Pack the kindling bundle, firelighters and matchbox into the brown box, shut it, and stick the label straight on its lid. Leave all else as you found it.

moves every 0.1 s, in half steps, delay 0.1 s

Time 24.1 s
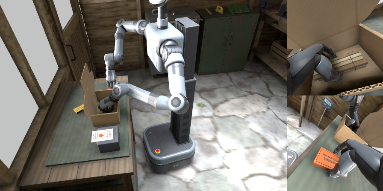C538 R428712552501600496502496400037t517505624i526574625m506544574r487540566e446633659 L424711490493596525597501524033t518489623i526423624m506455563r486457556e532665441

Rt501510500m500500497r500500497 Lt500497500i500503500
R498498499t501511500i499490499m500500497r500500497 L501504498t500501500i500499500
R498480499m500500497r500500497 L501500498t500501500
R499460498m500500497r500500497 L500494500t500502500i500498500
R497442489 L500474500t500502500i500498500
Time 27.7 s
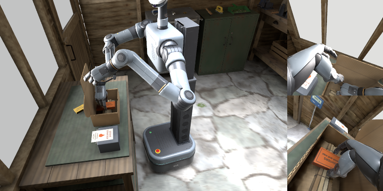C538 R422703489500600496496496400036t517506624i526573625m506545563r486543556e427642604 L424634466452571551573500569044t517495624i527413625m506456575r487460566e537652435

hold
hold
R500498500t501508500i500493498
R500496500t500503500i500497500
Rt500499500i500501500
R500492500t500499500i500501500
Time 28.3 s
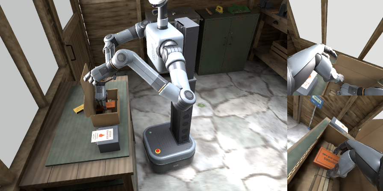C538 R422703489500600496496496400037t517506624i526574625m506545563r486543556e427643604 L424634466452571551573500569044t517495624i527413625m506456575r487460566e537652435

R502474501t500498500i500501500
R500452500t500498500i500502500e493470504
R500432500t500494500i500507500m500500502r500499502e490458506
R499418504498500501500t500489500i502517500m500500506r500499505
R499418520491496510500t500486498i502520499m500498507r500499505
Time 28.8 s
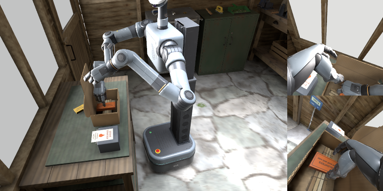C538 R422691489500600496496496400045t517500624i527580625m506545564r487542558e426637605 L424634466452571551573500569044t517495624i527413625m506456575r487460566e537652435

R494424544483492522500t500491498i501515499m500499507r500499506
R487428571480494528500t500497499m500500506r500499505
R479428590477496529500t500501500i500502500r500499504
R473432598477500529500t500503501 L499500504
R468438599478504527500t500504501m500500501r500500501
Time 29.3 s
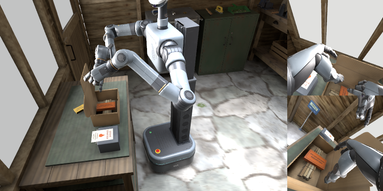C538 R418670505479595478503478402064t517491623i528598625m506544574r487540566e427631625 L424634466452571551573500569044t517495624i527413625m506456575r487460566e537652435

R463442598479506523500r500500501 L501500498
R457448596479506523500 L502500499
R445458593479504523500
R437470586480500521500
R428490565483494516500
